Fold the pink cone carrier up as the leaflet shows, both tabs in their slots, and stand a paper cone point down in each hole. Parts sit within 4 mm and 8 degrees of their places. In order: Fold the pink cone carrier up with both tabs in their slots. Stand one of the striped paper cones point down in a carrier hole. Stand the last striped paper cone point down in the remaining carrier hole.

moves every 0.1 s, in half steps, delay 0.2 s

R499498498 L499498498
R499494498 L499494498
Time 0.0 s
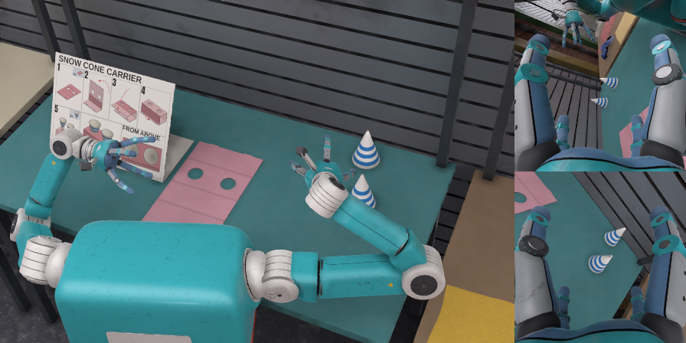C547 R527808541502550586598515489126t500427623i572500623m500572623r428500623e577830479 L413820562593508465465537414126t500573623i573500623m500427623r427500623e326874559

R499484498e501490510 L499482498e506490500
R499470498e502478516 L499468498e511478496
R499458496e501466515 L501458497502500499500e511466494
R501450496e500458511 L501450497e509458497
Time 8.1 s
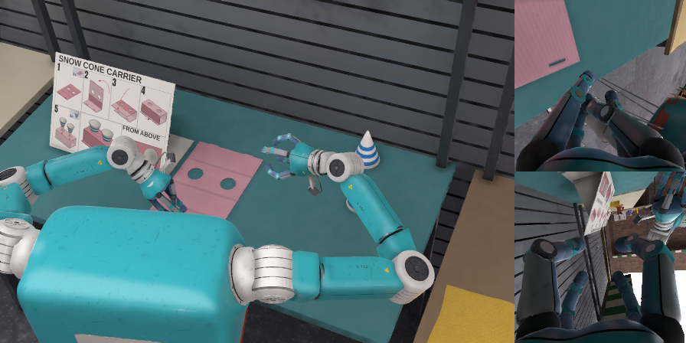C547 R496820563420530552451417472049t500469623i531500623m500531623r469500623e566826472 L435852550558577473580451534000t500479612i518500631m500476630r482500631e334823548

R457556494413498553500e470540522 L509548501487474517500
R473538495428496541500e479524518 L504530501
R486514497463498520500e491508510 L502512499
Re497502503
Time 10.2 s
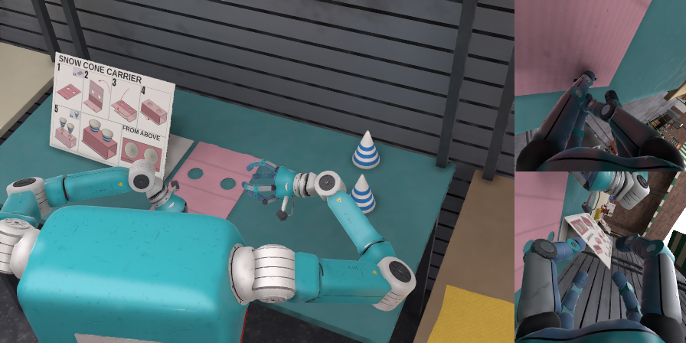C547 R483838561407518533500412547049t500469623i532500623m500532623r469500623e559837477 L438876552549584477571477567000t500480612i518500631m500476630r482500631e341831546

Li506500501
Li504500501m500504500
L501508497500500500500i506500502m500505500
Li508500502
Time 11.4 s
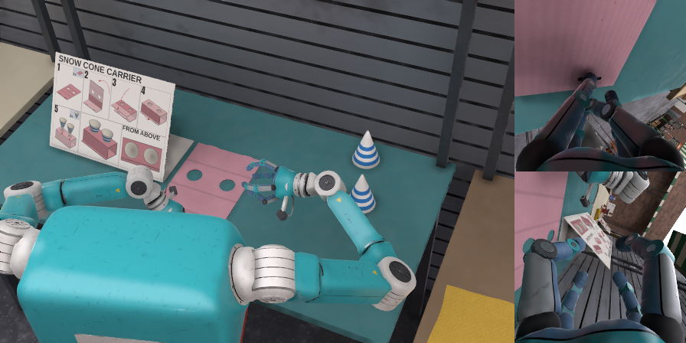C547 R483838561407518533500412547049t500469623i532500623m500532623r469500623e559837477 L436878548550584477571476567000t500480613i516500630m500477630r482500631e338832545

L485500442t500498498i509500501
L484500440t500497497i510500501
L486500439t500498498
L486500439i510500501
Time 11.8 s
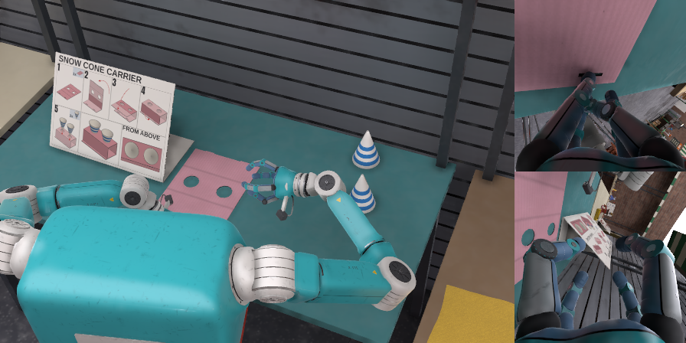C547 R483838561407518533500412547049t500469623i532500623m500532623r469500623e559837477 L434879539550584477570476567000t500480612i517500631m500476630r482500631e335833543

L484500438i510500501
L484500440i510500500
L486500443i510500500
L487500447t500497498i510500500
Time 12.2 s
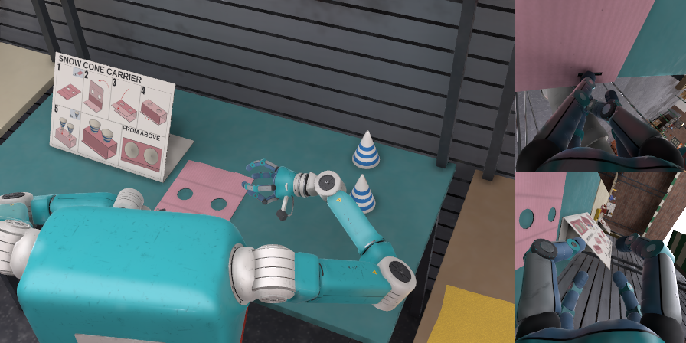C547 R483838561407518533500412547049t500469623i532500623m500532623r469500623e559837477 L431879527550584478570476567000t500480612i518500631m500476630r482500631e332836540

L487500452t500498498i510500500
L489500457i511500500
L491500465t500498498i511500499
L495500474i511500499
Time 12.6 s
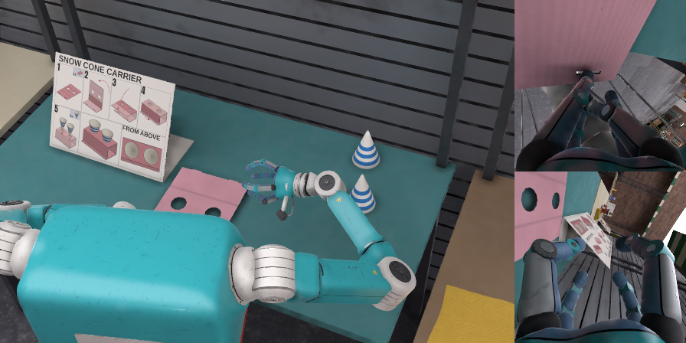C547 R483838561407518533500412547049t500469623i532500623m500532623r469500623e559837477 L428879516550584478570476567000t500480612i520500631m500476630r482500631e330840537

L498504488t500497498i511500499
L501512497t500498498i507500499
L501518504t500497498i503500499
L502516506t500498498i499500499
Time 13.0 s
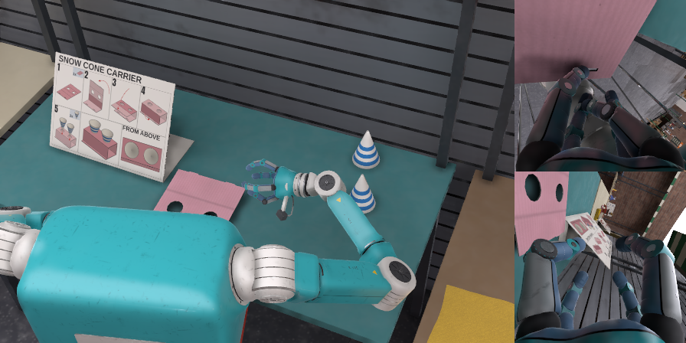C547 R483838561407518533500412547049t500469623i532500623m500532623r469500623e559837477 L427879511550584477570476567000t500480612i528500631m500476630r482500631e329842534

L501510504i498500500
Lt500497497i497500501
Lt500498498i497500501
Lt500496496i496500501
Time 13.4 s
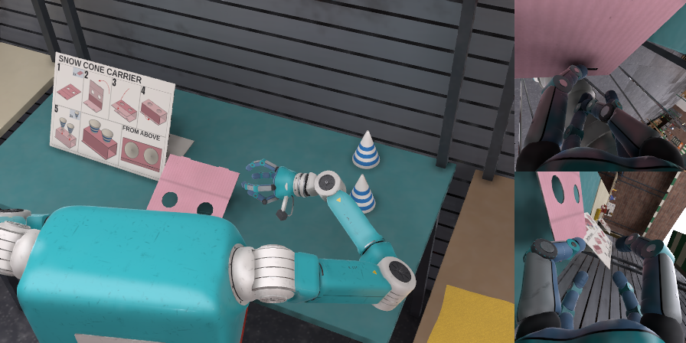C547 R483838561407518533500412547049t500469623i532500623m500532623r469500623e559837477 L428883512549584477571477567000t500480612i529500630m500476630r482500631e329843533

Lt500498498i496500500
Li496500500
L499496498i497500500
Li497500500
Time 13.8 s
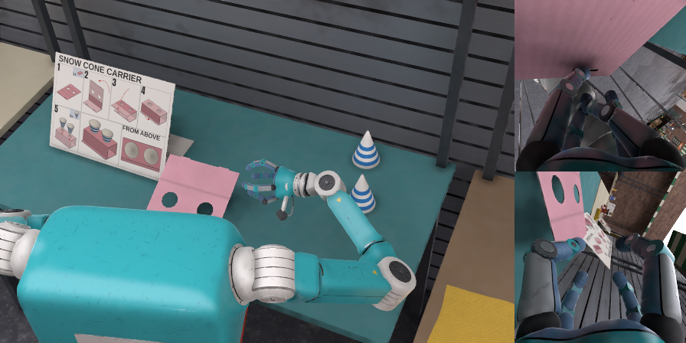C547 R483838561407518533500412547049t500469623i532500623m500532623r469500623e559837477 L428883512549584477571477567000t500479612i524500631m500476630r482500631e329843533

hold
L502498499i498500500m500504499
Li498500500
Li498500500
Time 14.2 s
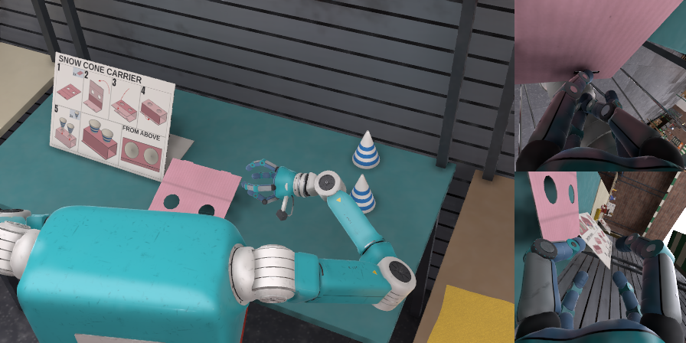C547 R483838561407518533500412547049t500469623i532500623m500532623r469500623e559837477 L427883512549584477570477567000t500479612i520500630m500476630r482500631e329843533

Li497500500
hold
L499498498i499500500
Li501500500
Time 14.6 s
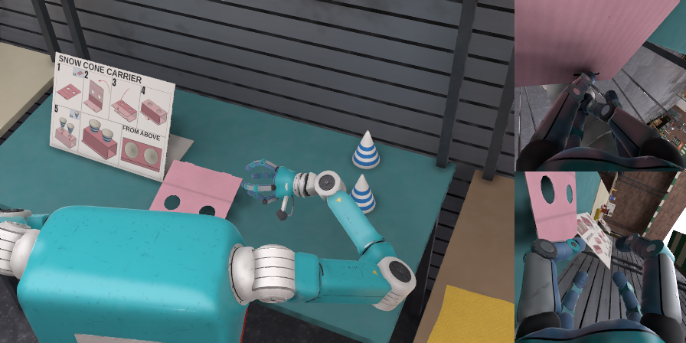C547 R483838561407518533500412547049t500469623i532500623m500532623r469500623e559837477 L428883512549584477570477567000t500479612i517500630m500476630r482500631e329843533

hold
Li503500501
R499508504501504502500t500497500i503500500m500503500r497500500
R497528516501512508500 Li503500501
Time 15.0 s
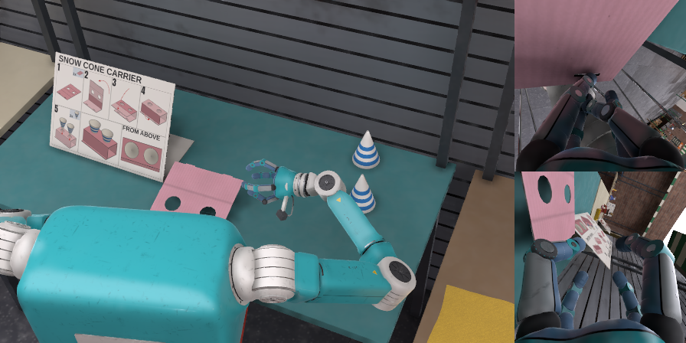C547 R483838561407518533500412547049t500469623i532500623m500532623r469500623e559837477 L428883512549584477571477567000t500479612i515500630m500476630r482500631e329843533

R495550527501518515500
R493568539502522518500
R494578547504522516500r499500500 Li503500501
R492582550504522516500
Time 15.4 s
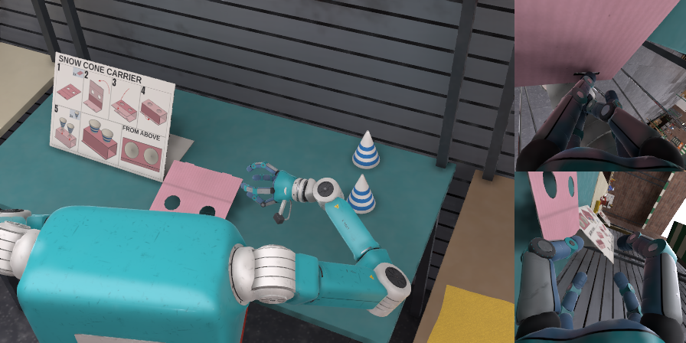C547 R482844564409512540508412547055t500466623i534500623m500534623r466500623e555843475 L428883512549584477571477567000t500479612i517500631m500476630r482500631e329843533

R492574543502522516500 Li504500501
R495558532502522516500 Li503500500
R489544523502518512500e438540495 Li502500500
R475538520e447528507 Li505500501
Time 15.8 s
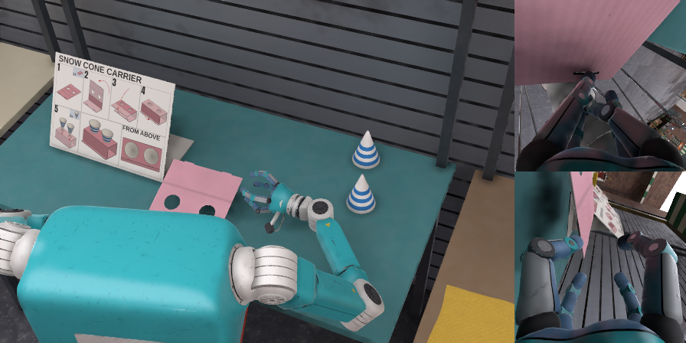C547 R481861575416500554527413542055t500466623i535500623m500535623r466500623e541856475 L428883512549584477571477567000t500479612i517500631m500476630r482500631e329843533

R462528518 Li503500500
R454512519 L500498500
R456500518 Li502500500
R463496516 Li502500500
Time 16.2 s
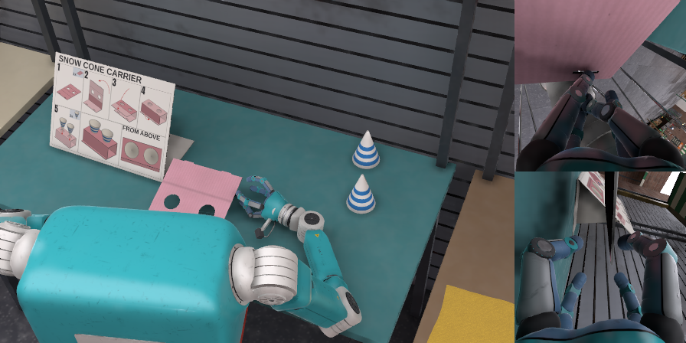C547 R477869579420495560535414538055t500466623i535500623m500535623r465500623e529863476 L428883512549584477570477567000t500479612i519500631m500476630r482500631e329843533

R476498509
R489498504
Li503500501
hold
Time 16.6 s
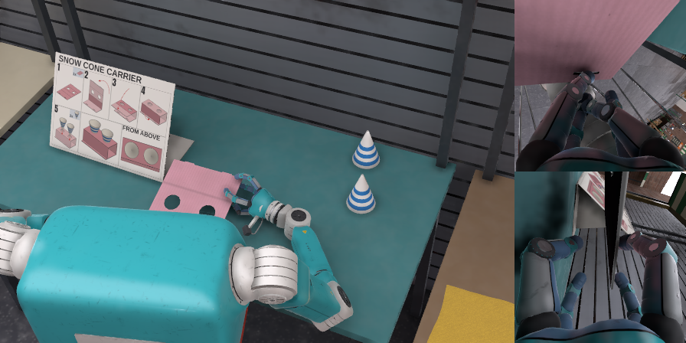C547 R468870583420495560534414539055t500466623i535500623m500535623r465500623e525863480 L428883512549584477570477567000t500479612i518500630m500476630r482500631e329843533

hold
Li500500501
R499492498502502499500t500504500i495500500m500495500r504500500
R499482496506502498500
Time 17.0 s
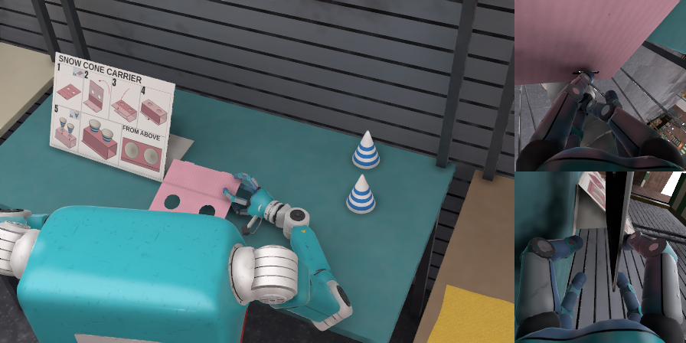C547 R468870583420495560534414539055t500466623i535500623m500535623r465500623e525863481 L428883512549584477570477567000t500479612i519500631m500476630r482500631e329843533

R498480494506500498500t500504500r504500500 Li503500500
R499486496504500499500t500504500i496500500m500496500r504500500 Li502500500
Rt500504500i496500500m500496500r504500500
Rt500504500i496500500m500496500r504500500 Li501500500
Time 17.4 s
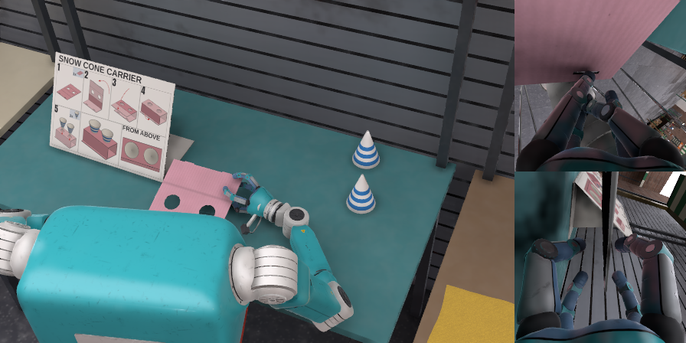C547 R468868583420494560534413536047t500470623i530500623m500530623r469500623e526863480 L428883512549584477570477567000t500479612i518500631m500476630r482500631e329843533

Rt500504500i496500500m500496500r504500500
Rt500504500i496500500m500496500r504500500
Rt500504500i496500500m500496500r504500500 Li501500500
Rt500504500i496500500m500496500r504500500
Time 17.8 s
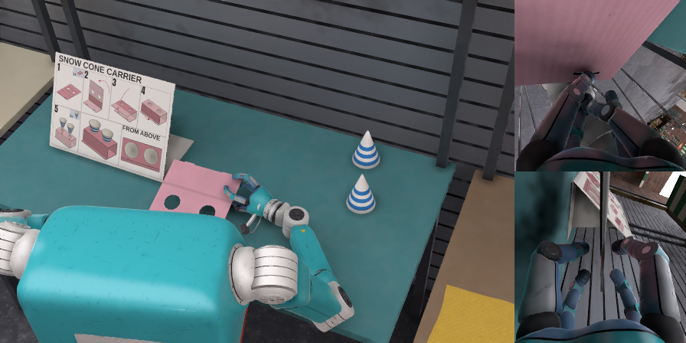C547 R468867583421494561533413535038t500475623i526500623m500526623r473500623e526863480 L428883512549584477570477567000t500479612i518500630m500476630r482500631e329843533

Rt500504500i496500500m500496500r504500500 Li500500501
Rt500504500i496500500m500496500r504500500 Li499500500
Rt500504500i496500500m500496500r504500500 Li501500500
Rt500504500i495500500m500495500r504500500 Li501500500
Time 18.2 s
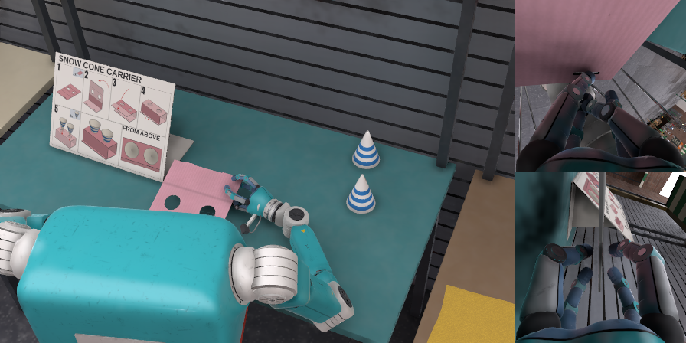C547 R468867583421494560533413535028t500480623i522500623m500522623r478500623e526863480 L428883512549584477570477567000t500479612i518500630m500476630r482500631e329843533

Rt500504500i495500500m500495500r504500500
Rt500504500i495500500m500495500r505500500
Rt500504500i495500500m500495500r505500500 L499482498
Rt500504500i495500500m500495500r505500500 L499450498i502500501
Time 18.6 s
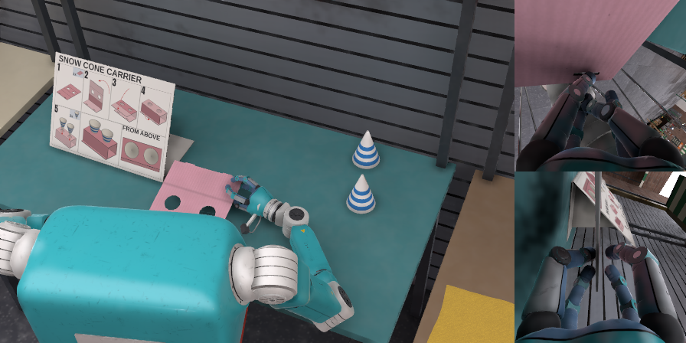C547 R468867583421494560533413535018t500485623i516500623m500516623r482500623e526863480 L428883512549584477570477567000t500479612i517500630m500476630r482500631e329843533

R508490504502500499500t500504500i495500500m500495500r505500500 L499434509502508495500i501500500
R524476513506500498500t500505500i495500500m500495500r505500500 L497442527510524479500i499500500
R540462522509500497500t500502500i494500500m500495500r505500500 L497452550516536469500t500498498
R551452530509502495500t500499500i499500500m500499500r506500500 L495458574519538465500
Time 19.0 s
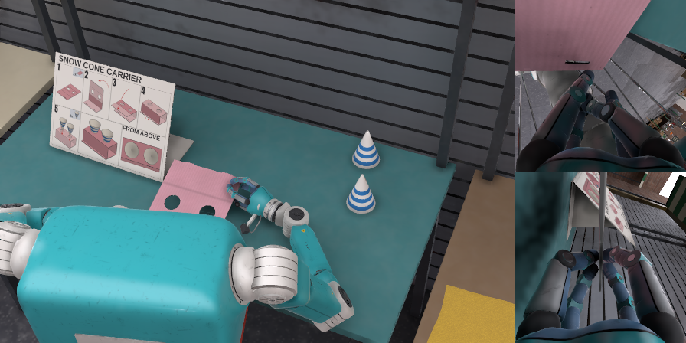C547 R468867583421494560533412535008t500489623i511500623m500511623r488500623e526863480 L428875512550583477572475565000t500479612i519500631m500476630r482500631e330839536

R562446537509502497500t500509495i487500492m500487492r512500493 L497462591520538463500
R565448538511502496500t500519488i475500481m500475481r524500482 L496470599522536462500
R562452537511502496500t500525481i466500470m500466470r532500470 L495480604524534461500
R564458536511502496500t500523483i468500472m500468473r531500473e510476533 L495488604526532461500
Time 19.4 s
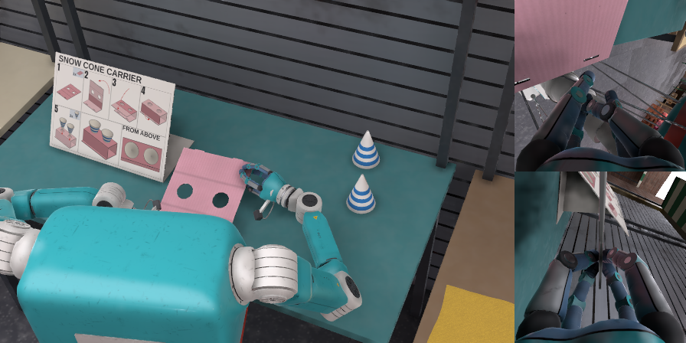C547 R479858589421492561531409529005t500491623i509500624m500509624r491500624e532858485 L427865527562573471577450540000t500479612i518500631m500476630r482500631e321829539

R556470531509500495500r531500473e505480530 L495492604528532460500
R543478525507500495500e505482526 L493492603528530460500
R529484515506502498500 L493492592530528459500
R513490506 L496494572532526459500
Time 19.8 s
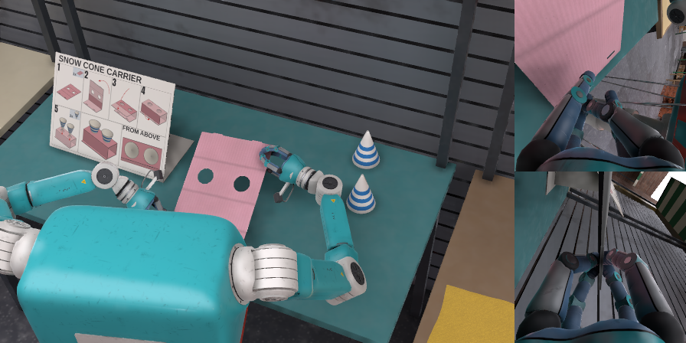C547 R492849597421490561528407522001t500493622i507500622m500507622r492500623e534853492 L426862550573559466566425510000t500479612i518500631m500476630r482500631e320829538

L497496546526520467500
L499498520515510482500
R499498498
hold
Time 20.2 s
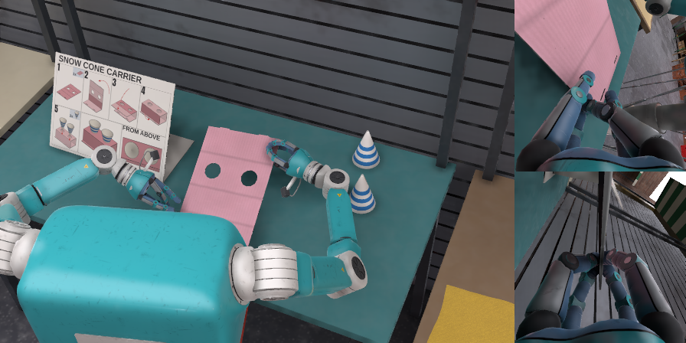C547 R496847599421489561528406519000t500493622i507500622m500507622r492500623e535851494 L425861565581545462542411484000t500479612i518500631m500476630r482500631e327836538

hold
R503508501505496502500 L514512467501488502500
R503518503510494505500 L526528442501480502500
R498504494518496502500 L519534453500486500500
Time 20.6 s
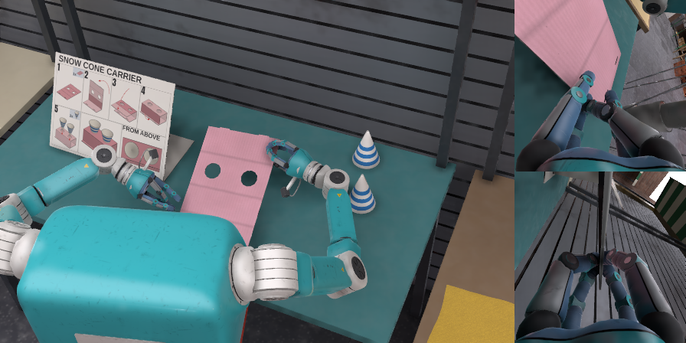C547 R496847599421489561528406519000t500493622i507500622m500507622r492500623e535852494 L425861566582543462539410481000t500479612i518500631m500476630r482500631e327836538

R495484485525500493500 L506532483
R490474474536500487500 L501532497
R486468462545500484500 L499532498
R482468449553500481500 L499532498
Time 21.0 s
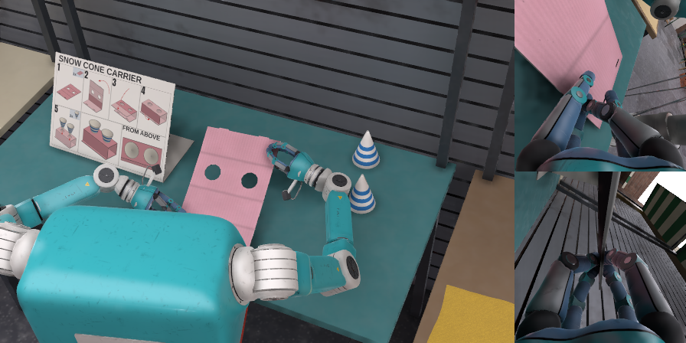C547 R496849599420482557529405511000t500493622i507500622m500507622r492500623e531853496 L429867558585544470541410485000t500479612i518500631m500476630r482500631e324841532

R478472440560500478500 L499532498
R479472442562500477500t500521484r531500471 L499528498t500498498m500503500
R482470449560500478500 L499522498t500498497
R483470453562498477500e484512491 L499514498t500498498m500503500
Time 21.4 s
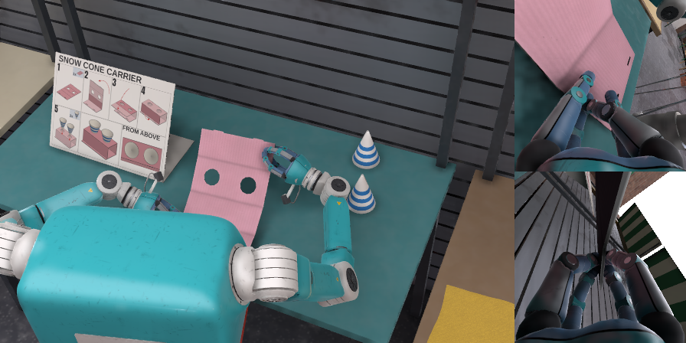C547 R492842588417473549514405472000t500493622i507500622m500507622r492500623e530857490 L429875558585544469541410485000t500480612i518500631m500478630r482500631e326844531

R484474450566500478500 Lt500497496
R483476447568500477500 Lt500497497m500502500
R482482445566500476500 Lt500496496
R480490445566500476500 Lt500497496m500502501
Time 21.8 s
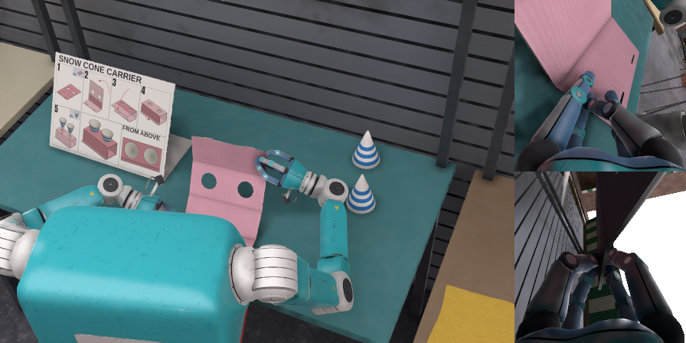C547 R488837577412468535500426432000t500494622i508500623m500507622r492500623e527860487 L429878558585543469541410485000t500482613i518500631m500480630r482500631e327845530

R480494445566500478500 Lt500496495
R478500446566500476500 Lt500497496
R479506448566500476500e490510484
R482512449566498476500e488510485 Lt500496496
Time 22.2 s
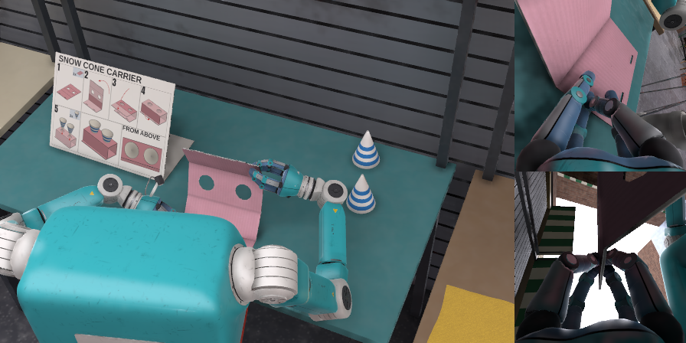C547 R484835565406471520490467406000t500494622i507500622m500507622r492500622e526862483 L429878558585544470541410485000t500484614i518500631m500480631r482500631e327845530

R482516449564500477500 Lt500496496m500498499
R482520451564500477500 Lm500497499
R485524454564500477500 Lt500497496m500496500
R487528458564500477500 Lm500492502
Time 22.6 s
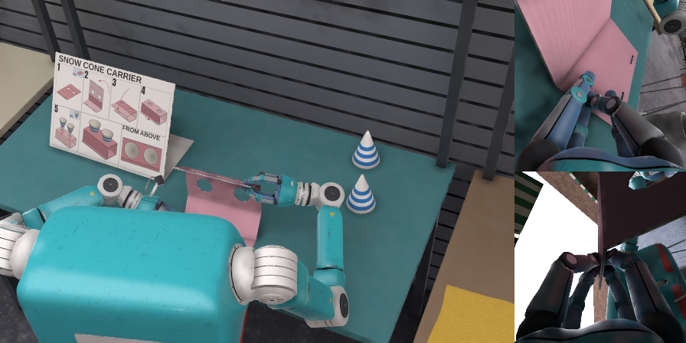C547 R480837554402481508489516402000t500493622i507500622m500507622r492500622e524864479 L429878558585544469541410485000t500485614i518500631m500481631r482500631e327845530

R488530460564500477500 Lm500497501
R487530458564498477500e491510469 Lt500497497
R486532456566498476500e488512462 Lm500498501
R487536458566500476500t500520485r532500470e489512457 Lm500493501
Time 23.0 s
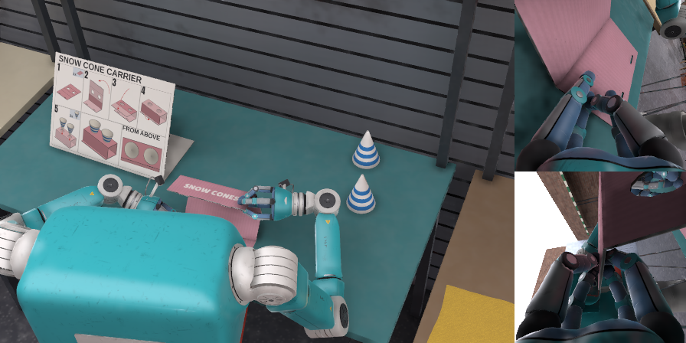C547 R476844545400496503496559420000t500493622i507500622m500507622r492500623e524866474 L429878558585544469541410485000t500484613i518500631m500481630r482500631e327845530

R488538460565500479500 Lm500494501
R490540465566500478500 Lm500495501
R492542471566500476500 Lm500493502
R493542475566500476500
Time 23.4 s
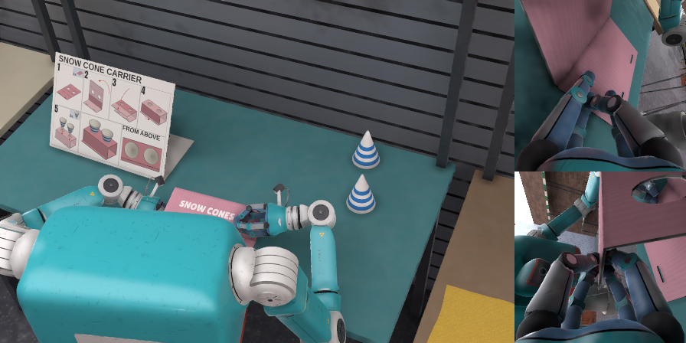C547 R473852536401512505509589455000t500493622i508500623m500507622r492500623e521869465 L429878558585543469541410485000t500484613i518500631m500481630r482500631e327845530

R497544480566500476500 Lm500495502
R498544484566500476500e481506454 Lm500497501
R498544490564500477500e477506455 Lm500499500
R500542494564500477500e478502457 Lt500497496m500499500
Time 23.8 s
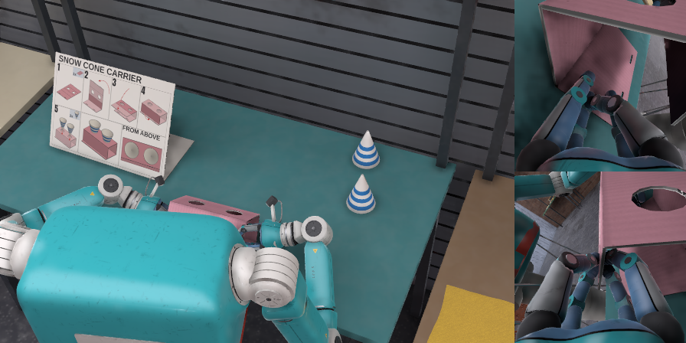C547 R471863531404525514525597500000t500493622i508500623m500507622r492500622e519870454 L429878558585543469541410485000t500485613i518500631m500481631r482500631e327845530

R501540497564500477500e481500458
R502532499551500482500e484500468 Lt500497497m500499499
R503520501534500488500e489500481 Lm500500499
R503508501517500494500 Lm500497500
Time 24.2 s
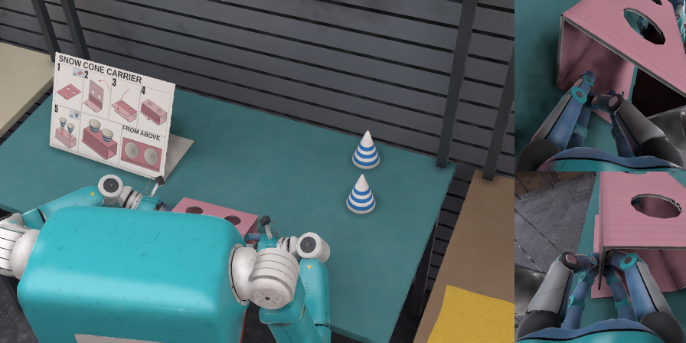C547 R471872529409532526540581542000t500493622i508500623m500507622r492500622e514871445 L429878558585543469541410485000t500485613i518500631m500481630r482500631e327845530

Lt500496497m500493502
R502498499502500499500 Lt500498498
Rt500520486m501470474 Lt500497497m500494502
R501498497502500499500 Lm500496501
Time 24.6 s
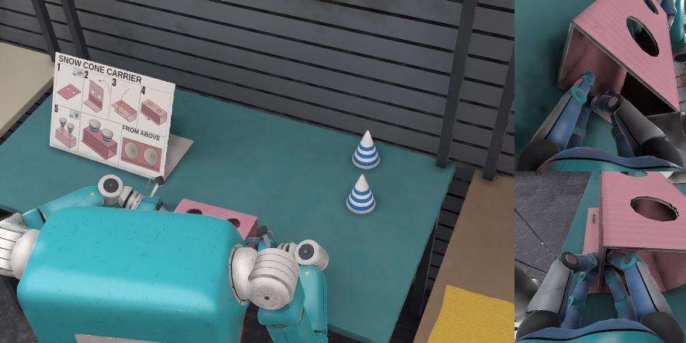C547 R471876530411532531545571554000t500493622i508500623m500507622r492500622e513871442 L429878558585543469541410485000t500484612i518500631m500481630r482500631e327845530

R498500490508500497500 L498504501m500497500
R496502482513500495500 L498508501m500498499
R494502479517500494500 Lm500496500
R494504479515500495500 Lm500494501
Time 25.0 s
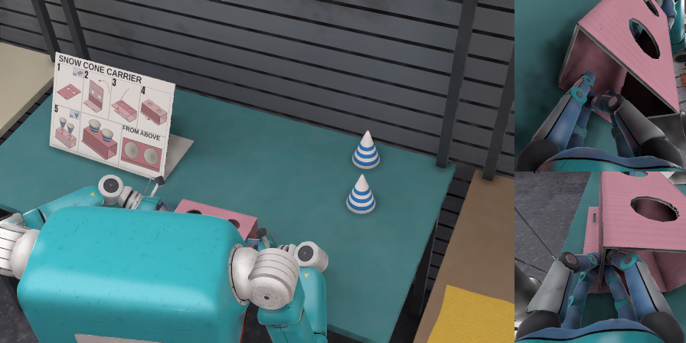C547 R471876529411533532545570555000t500493622i508500623m500507622r492500622e512871441 L429878558585543469541410485000t500485613i518500631m500482630r482500631e327845530

R497504486509500497500 Lt500497497m500499500
R500504494 Lm500495501
R502502499 Lm500501500
R502500499503498501500 Lm500497501
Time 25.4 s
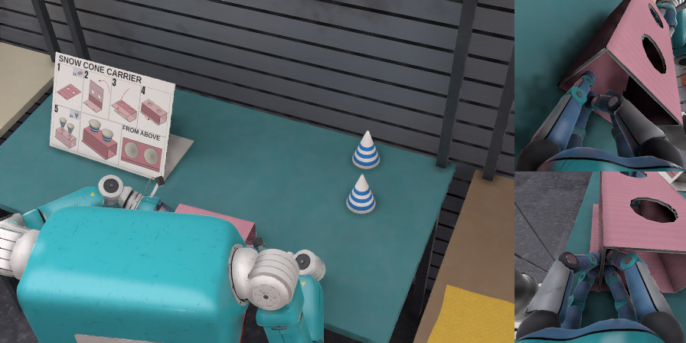C547 R469877525412533535548563561000t500493622i508500623m500507622r492500622e510870435 L429878558585543469541410485000t500485612i518500631m500483629r482500631e327845530

Lm500503499
Lm500499500
Lt500497496m500505498
R503500501 Lm500501500
R503502503500500500500 Lm500507498
R504504505 Lt500498497m500503499
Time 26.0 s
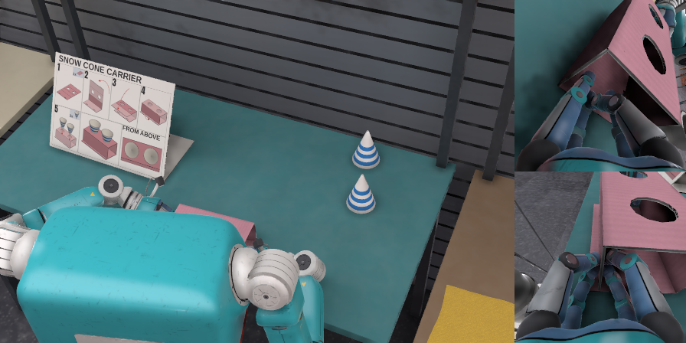C547 R469878525412532535547563562000t500493622i508500623m500507622r492500622e510870435 L429878558585543469541410485000t500485612i518500631m500483629r482500631e327845530

R504500505i468500471m501470474r533500469 Lm500508497
R502500506
R502500506 Lm500504499
R501504502 Lm500507498
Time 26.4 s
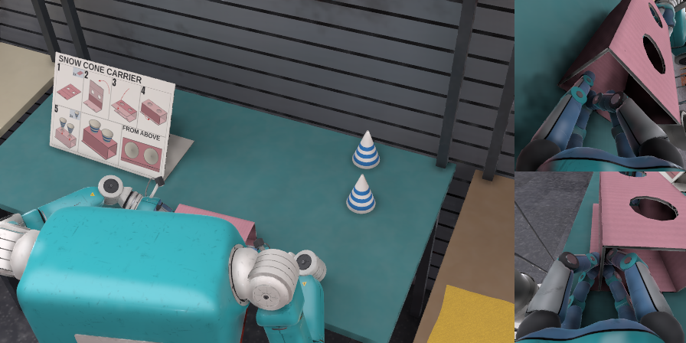C547 R469878526412532534547563562000t500493622i508500623m500507622r492500622e510870436 L429879558585544469541410485000t500486612i518500631m500485628r482500631e327845530

R500506500 Lm500504499
R499506498
Lm500505498
hold
